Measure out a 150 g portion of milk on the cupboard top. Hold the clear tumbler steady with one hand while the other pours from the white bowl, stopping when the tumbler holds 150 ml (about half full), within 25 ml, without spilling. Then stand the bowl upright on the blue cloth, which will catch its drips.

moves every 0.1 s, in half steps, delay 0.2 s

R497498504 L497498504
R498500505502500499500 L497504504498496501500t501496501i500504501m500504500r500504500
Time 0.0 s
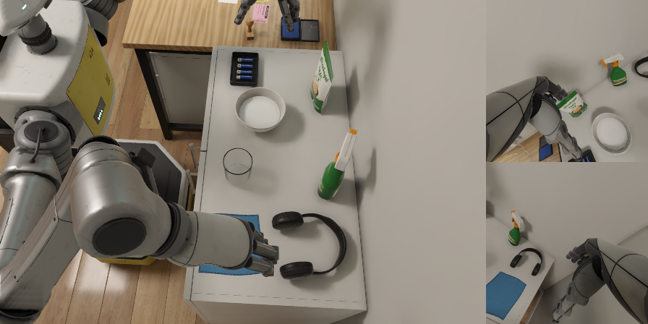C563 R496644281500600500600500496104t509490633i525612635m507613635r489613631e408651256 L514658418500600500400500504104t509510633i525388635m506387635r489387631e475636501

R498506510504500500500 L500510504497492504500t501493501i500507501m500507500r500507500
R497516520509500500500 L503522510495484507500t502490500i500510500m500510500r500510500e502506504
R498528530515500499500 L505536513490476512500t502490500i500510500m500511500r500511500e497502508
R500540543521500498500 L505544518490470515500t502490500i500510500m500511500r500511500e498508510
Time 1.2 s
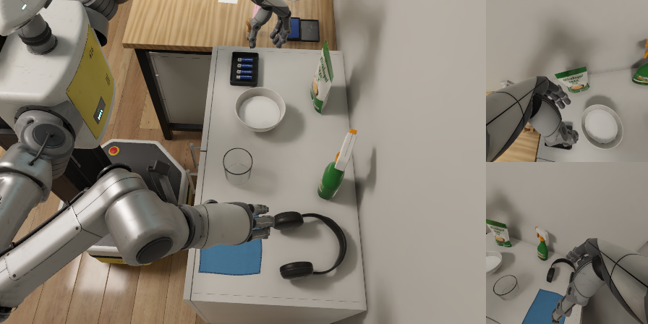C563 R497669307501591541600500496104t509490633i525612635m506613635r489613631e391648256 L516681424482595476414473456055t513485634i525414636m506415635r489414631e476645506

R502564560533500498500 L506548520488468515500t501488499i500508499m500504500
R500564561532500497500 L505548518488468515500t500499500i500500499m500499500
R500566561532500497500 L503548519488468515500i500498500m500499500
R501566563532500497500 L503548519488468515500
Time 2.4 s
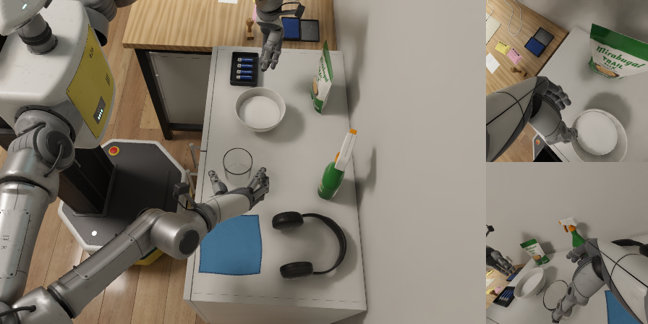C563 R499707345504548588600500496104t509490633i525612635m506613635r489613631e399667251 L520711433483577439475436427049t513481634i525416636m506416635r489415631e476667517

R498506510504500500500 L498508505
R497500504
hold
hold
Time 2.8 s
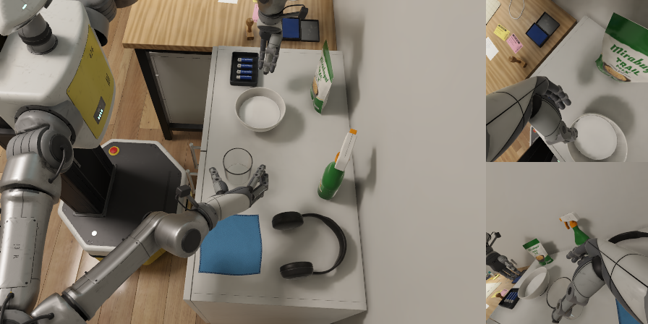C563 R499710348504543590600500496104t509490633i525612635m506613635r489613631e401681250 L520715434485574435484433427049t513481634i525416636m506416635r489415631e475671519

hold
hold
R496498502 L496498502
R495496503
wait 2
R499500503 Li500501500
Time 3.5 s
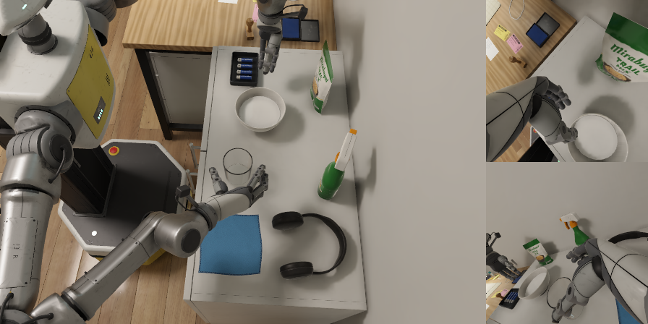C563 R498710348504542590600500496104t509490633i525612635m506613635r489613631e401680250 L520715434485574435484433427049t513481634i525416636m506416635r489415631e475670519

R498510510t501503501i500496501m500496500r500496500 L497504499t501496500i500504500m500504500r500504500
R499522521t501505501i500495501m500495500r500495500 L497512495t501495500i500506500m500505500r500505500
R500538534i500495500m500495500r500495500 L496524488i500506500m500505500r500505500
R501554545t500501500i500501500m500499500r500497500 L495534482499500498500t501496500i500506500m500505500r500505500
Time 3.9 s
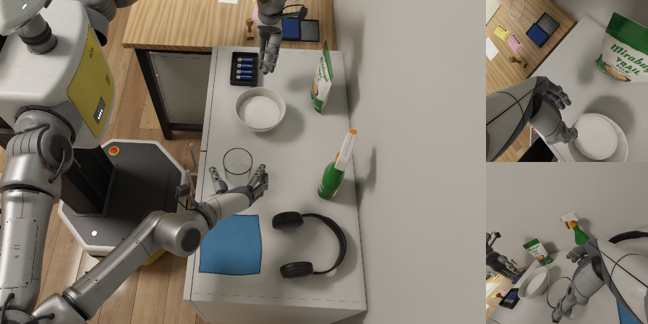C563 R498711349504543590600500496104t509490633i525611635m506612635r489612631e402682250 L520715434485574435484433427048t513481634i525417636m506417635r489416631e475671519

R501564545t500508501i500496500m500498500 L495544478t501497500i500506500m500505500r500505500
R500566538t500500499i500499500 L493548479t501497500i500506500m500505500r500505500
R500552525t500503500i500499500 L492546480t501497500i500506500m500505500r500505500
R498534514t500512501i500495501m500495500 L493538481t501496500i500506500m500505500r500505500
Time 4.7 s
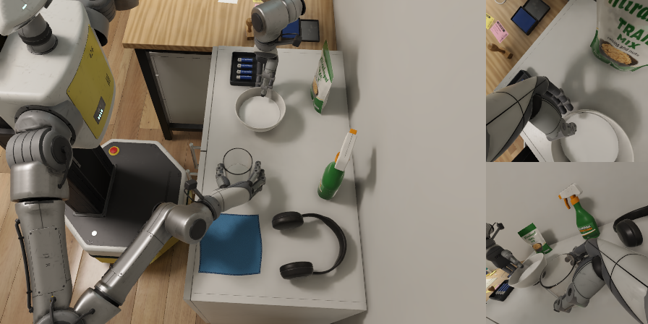C563 R499731361504542590600500496083t511504635i525602637m506604635r489607631e407715255 L519732426486574434484433428024t515472634i525432636m506430635r489429631e479679515

Lt501496500i500506500m500505500r500505500
Lt501496501i500500499m500505500r500505500
L498496501t501496500i500499499m500505500r500505500
R498498501 Lt501495500m500505500r500505500
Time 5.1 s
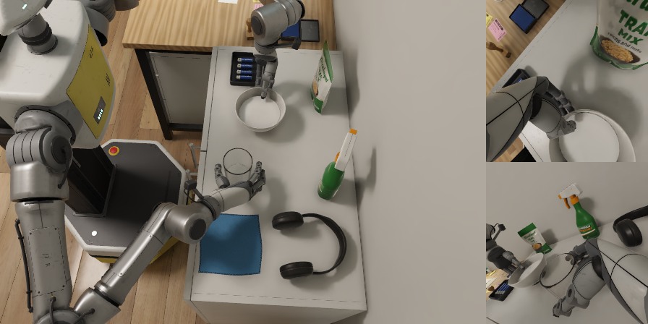C563 R499731361504543590600500496093t510497634i525606635m506606635r489607631e407715255 L519733425486574435484433428014t516468634i525438636m506436635r489435631e479680514

Lt501494500m500501500r500501500
Lm500500499
R498498501502500499500 Lt501495500m500499499
Lt500498500m500502499r500502499
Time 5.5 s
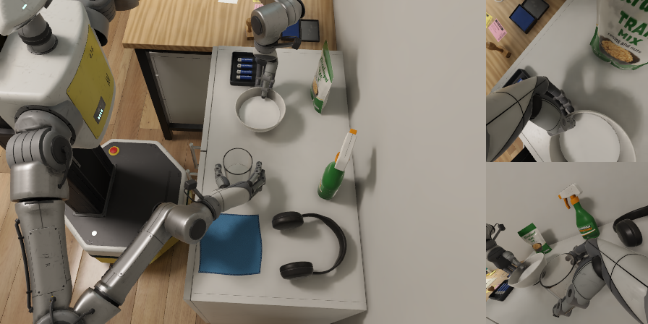C563 R499731361504543590600500496093t510497634i525606636m506606635r489607631e407715255 L519733426486574435484433428007t516462634i525437635m506440636r489440632e479680514

Lt501489496i498507498m500506498r500504499
Lt502478491i497514495m500510496r500505498
Lt503471486i497518493m499512495r500506497
Lt503473487r500507497
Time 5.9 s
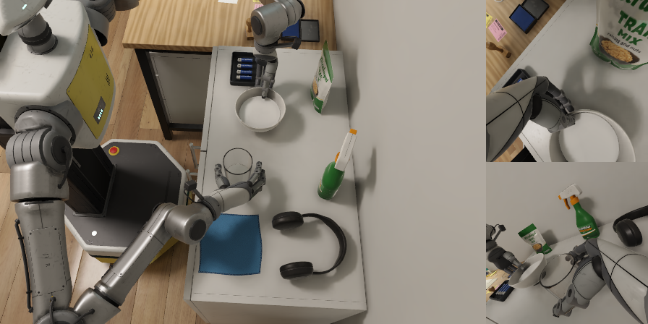C563 R499731360504542591600500496093t510497634i525606636m506606635r489607631e407715255 L519733425486574435484433428004t517459635i525437636m507439636r489438632e479680514

Lt502473488i498516493m499511495r500506498
Lt502474488r500505498
Lt502474488
Lt502474488r500506498
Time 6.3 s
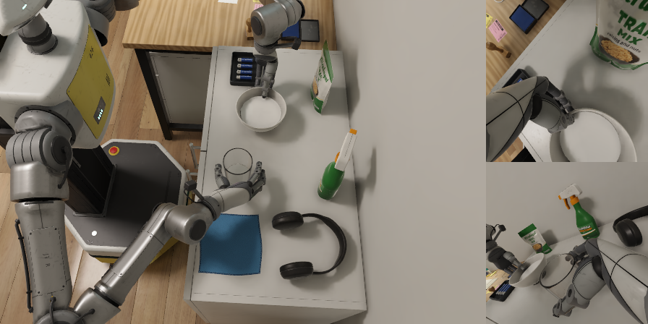C563 R499731360504542591600500496093t510497634i525606636m506606635r489607631e407715255 L519733425486574435483433427000t518456633i525439635m506440636r489440631e479680514

Lt502474488r500505498
L499494503t502474488
Lt502474488
Lt501474488
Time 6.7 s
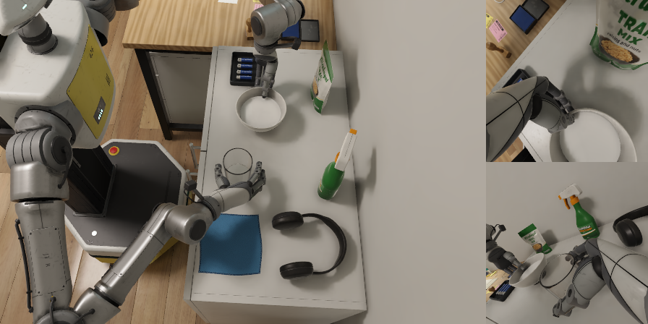C563 R499731361504542591600500496093t510497634i525606636m506606635r489607631e407715256 L519733425486575435483433427000t518456633i525439635m506440636r488440631e479680514

Lt500481492i498512495m500509495r501504498
Lt500483493i498511496m500508496
Rt500502500i500497500m500496500r500496500 L496494502t500483493
Rt501506500i500493500m500493500r500493500 L497490499t500483493r500503499
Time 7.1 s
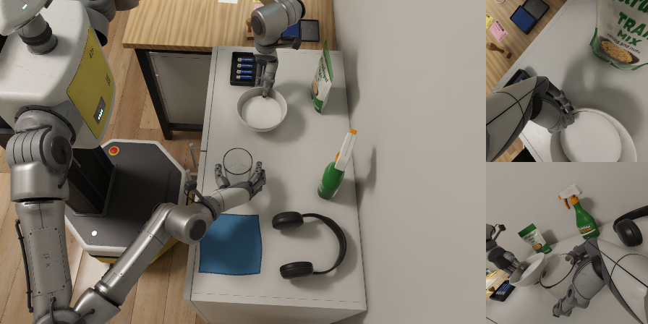C563 R499731361504542591600500496093t510497634i525606636m506606635r489607631e407715256 L519733426486575435483434427000t518456633i525439635m506440636r488440631e479679514

Rt501509500i500491500m500490500r500490500 L496480497t500482493
Rt502510500i500490500m500489500r500490500 L495468496t500482493
Rt500502500i500499500m500499500r500495500 L491456491500500500500t500479491i498513494m499510495r500504499
Rt500511500i500495500m500498500r500496500 L487444484t500476490i498515494m499511495r500504498
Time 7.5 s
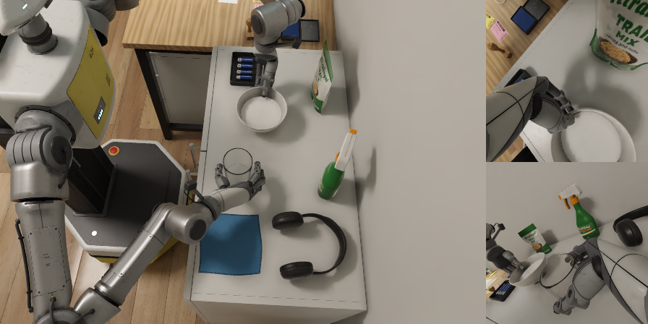C563 R499731361504542591600500496081t511502634i525600636m506600635r489600631e407715256 L518731425486575435484434427002t517457633i525439635m507439636r489440631e479679514

Rt501522499i499490500m500496499 L482442474501500497500t501474488i498517493m499512494r500505498
Rt502533496i499482499m500490499r500497500 L476444463503500496500t501474488
Rt501529496i499482499m500490499r500495500 L472448456504500495500t501474488i497516493e517464459
Rt502531495i499480498m500487499 L470450452505500497500t500474488e517462455
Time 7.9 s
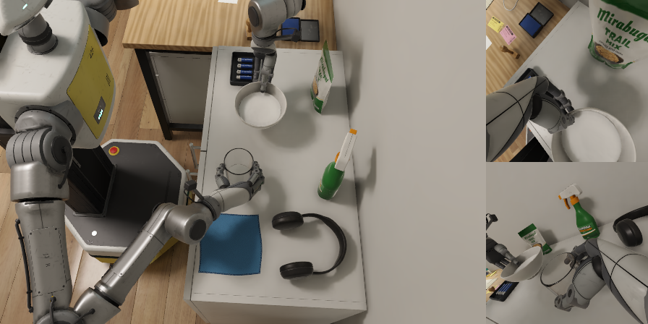C563 R499731361504542591600500496070t512509634i525595636m506596635r489594631e407715256 L516721421487576437483435426001t517457633i525439635m507439636r489440631e481673511

Rt501529496i499481499 L469452449505500497500t500474488
Rt501526496i499484499m500489499 L469454449507500496500t500475488
Rt501523497i499486499m500491499 L473456449509502495500t500475489m499512494
Rt501521498i499488500r500497500 L478458449512502496500t500475489
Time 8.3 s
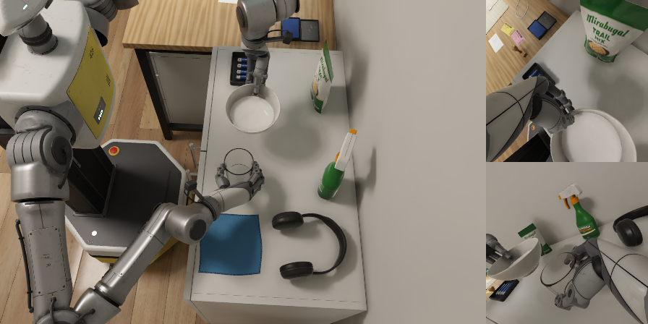C563 R499731361504542591600500496068t512510634i525593635m506594635r489593631e407715255 L510711411489580441482440422001t518456633i526439635m507439636r489440631e485664500

Rt500519499i499490500m500493500 L482464453512500496500t500475489e510462434
Rt500516499i500492500m500494500r500498500 L487472462510500497500t500474488e503456444
Rt500515499 L491478473505500497500t500475489e497460461
Rt500516499 L494484485502500499500t500475489e497476477
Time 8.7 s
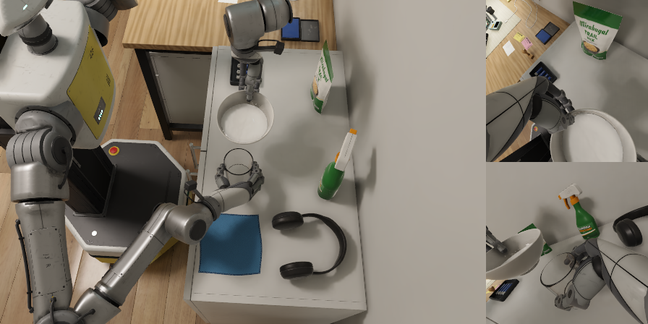C563 R499731360504542591600500496068t512509634i525593636m506594635r489592631e407715256 L506703400492586450479450416001t517456633i526439635m507440636r489440631e488655485

Rt500517499i499491500 L497490495t500475489
Rt500517499 L498492501497500499500t500475489
Rt500517499 Lt500475489
Rt500518499 Lt500475489
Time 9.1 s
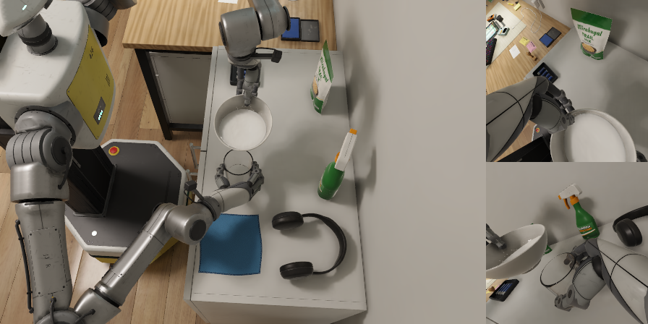C563 R499731360504542591600500496069t512508634i525593636m507594635r489592631e407715256 L505701395492589454479454414001t517456633i526439635m507440636r489440631e488649479

Rt500518499 L498496501496500500500t500475489
Rt500518499 Lt500475489
Rt500518499 Lt500475489
Rt500518499 Lt499475489
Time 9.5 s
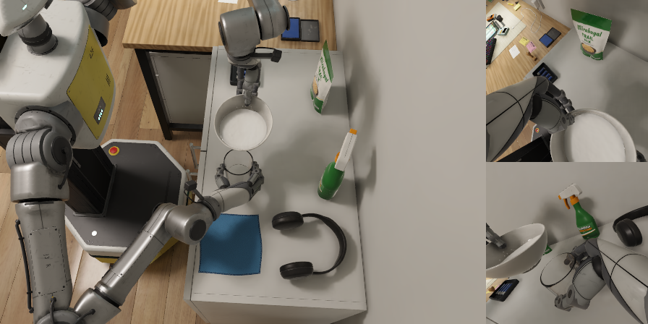C563 R499731360504542591600500496069t512508634i525593636m507594635r489592631e407715256 L505701395493588454478453414001t517457633i526439635m507440636r489440631e488649479

Rt500518499 Lt499475489
Rt500519498m500493499 L496496505t499475489
Rt500519498 Lt499475489
Rt500519499 L497496504t499475489
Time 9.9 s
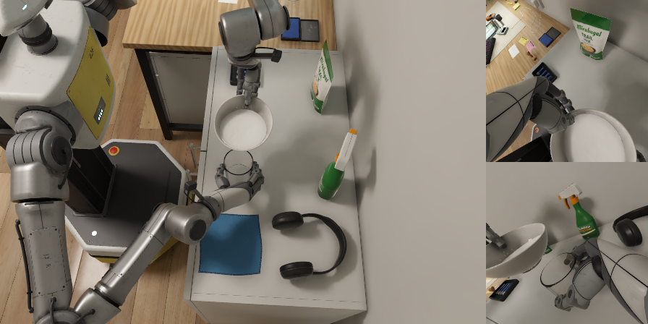C563 R499731360504542591600500496069t512508634i525593636m507594635r489592631e407715256 L505701395493588453478453414001t517457633i526439635m507440636r489440631e488649479

Rt500518499 Lt499475489
Rt500517499m500494499 Lt499475489
Rt500517499 Lt499475489
Rt500517499 Lt499475489i496516493
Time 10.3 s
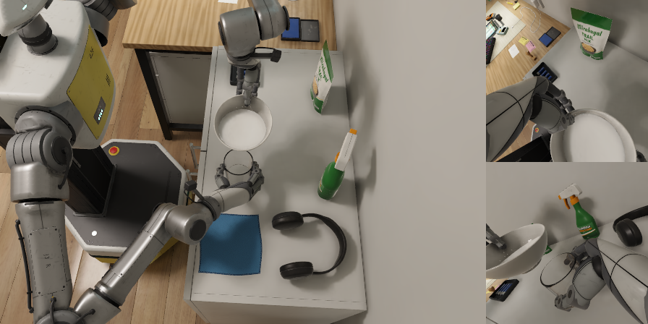C563 R499731360504542591600500496069t512508634i525593636m507594635r489592631e407715256 L505701395493588453478453414001t517457633i526439635m507440636r489440631e488649479

Rt500517499 Lt499475489
Rt500517499 Lt499475489
Rt500517499 Lt499475489m499512494
Rt500517499 Lt499476489
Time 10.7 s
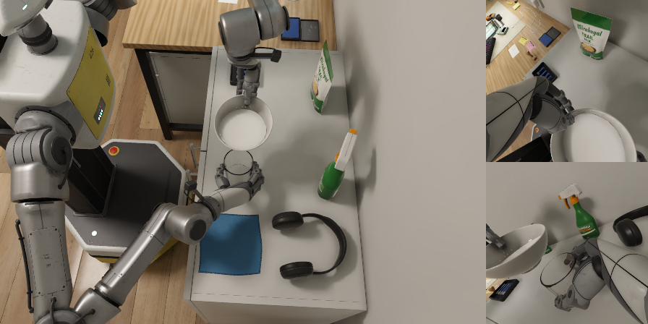C563 R499731360504542591600500496069t512508634i525593636m507594635r489592631e407715256 L505701395493588453479453414001t517456633i525439635m506440636r489440631e488649479

Rt500517499 Lt498476490
Rt500517499 Lt498476489
Rt500517499 Lt498476489
Rt500517499m500494500 Lt498475489
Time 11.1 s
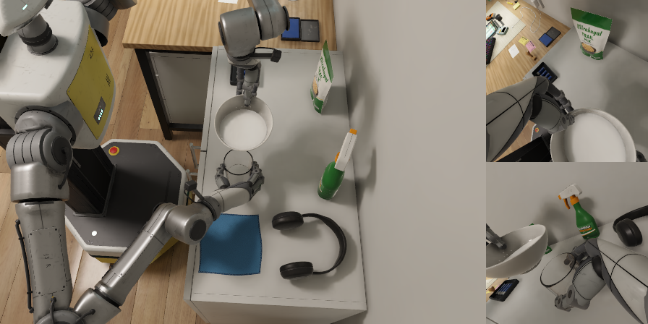C563 R499731360504542591600500496069t512508634i525593636m507594635r489592631e407715256 L505701395493588453479453414001t517457633i524439635m506440635r489441631e488649479

Rt500517499 Lt498476490
Rt500517499 Lt498476490
Rt500517499 Lt498476489
Rt500517499 Lt497475489
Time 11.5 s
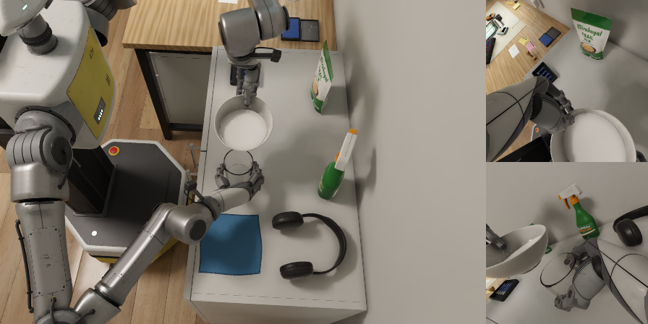C563 R499731360504542591600500496069t512508634i525593636m507594635r489592631e407715256 L505701395493588453479453414001t517457633i524439635m506440635r489441631e488649479

Rt500517499 Lt497475489
Rt500517499 Lt497476490
Rt500517499 Lt497476490
Rt500517499 Lt497476490
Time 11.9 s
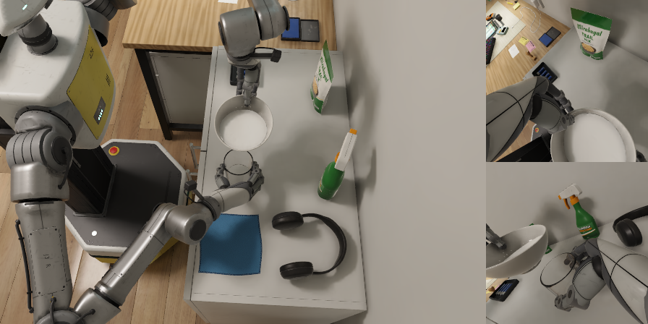C563 R499731360504542591600500496069t512508634i525593636m507594635r489592631e407715256 L505701395493588453479453414001t517457633i524439635m506440635r489441631e488649479

Rt500517499 Lt497476489
Rt500517499 Lt497476489
Rt500517499 Lt496476489
Rt500517499 Lt496476490
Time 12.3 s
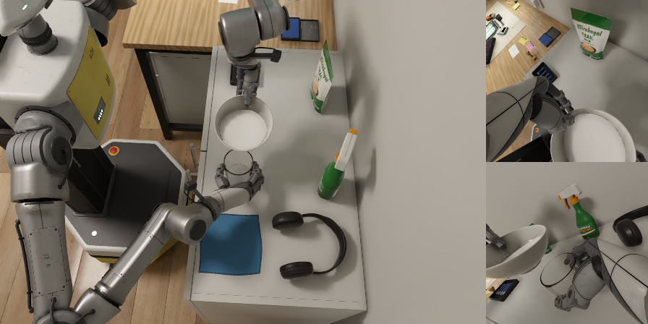C563 R499731360504542591600500496069t512508634i525593636m507594635r489592631e407715256 L505701395493588453479453414001t517457633i524439635m506440635r489441631e488649479

Rt500517499 Lt496476490
Rt500517499 Lt496476490
Rt500517499 Lt496476490
Rt500517499 Lt496476490
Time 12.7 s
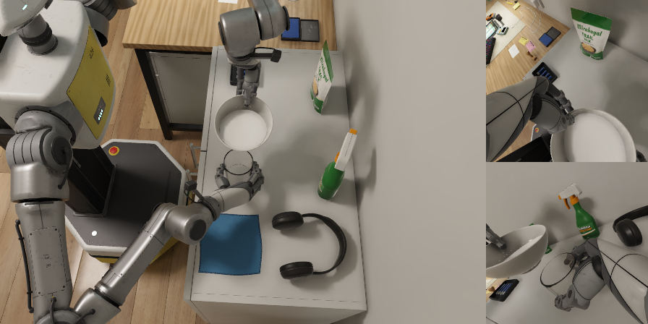C563 R499731360504542591600500496069t512508634i525593636m507594635r489592631e407715256 L505701395493588453479453414001t517457633i524439635m506440635r489441631e488649479

Rt500517499 Lt495476490
Rt500517499 Lt495476490
Rt500517499 Lt495476490
Rt500517499 Lt495476490
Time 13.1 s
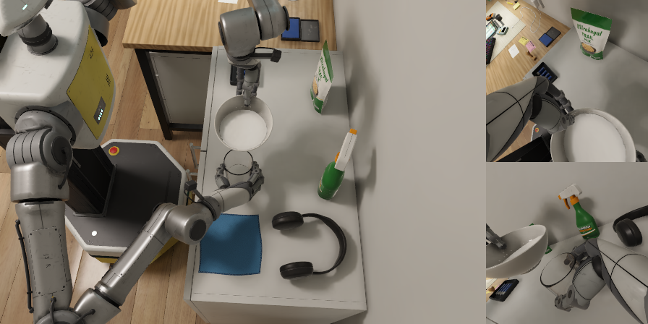C563 R499731360504542591600500496069t512508634i525593636m507594635r489592631e407715256 L505701395493588453479453414001t517457633i524439635m506440635r489441631e488649479

Rt500517499 Lt495476490
Rt500517499 L499494503498500501500t495476490
Rt500517499 L498494501500500500500t494476490e499490489
Rt500517499 L498494501504500500500t494476490e496480484
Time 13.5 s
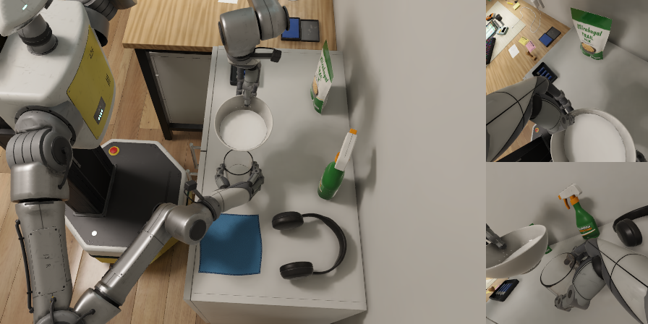C563 R499731360504542591600500496069t512508634i525593636m507594635r489592631e407715256 L505701395493588453479453414001t517457633i524439635m506440635r489441631e488649479

Rt500517499 L500496500507498501500t494476490m500512494e495478478
Rt500517499 L499496498507498501500t494476490
Rt499517499 L499496498507500501500t494476490e497482472
Rt499517499 L499494498507500501500t494476490e495478473
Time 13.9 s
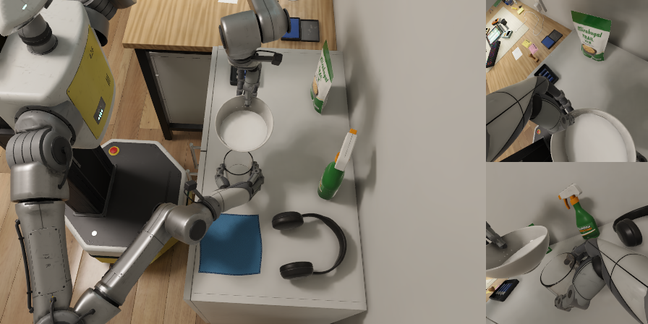C563 R499731360504542591600500496069t512508634i525593636m507594635r489592631e407715256 L505701395493590458479457412001t517457633i524439635m506440635r489441631e487646476

Rt499517499 L499494498504500500500t494476490e495480478
Rt499517499 L498494501502500499500t493476490e496488484
Rt499517499 L498494501502500499500t493476490
Rt499517499 Lt493476490
